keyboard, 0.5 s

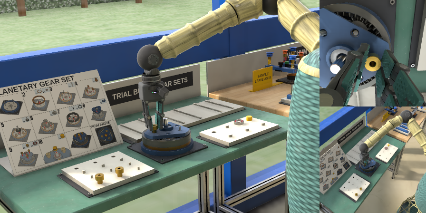R -49 507 1531, 0 100 0, -95 0 -33, 23. Camera 615, -2 28 96, 100 6 0

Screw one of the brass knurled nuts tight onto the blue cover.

> e57 x10
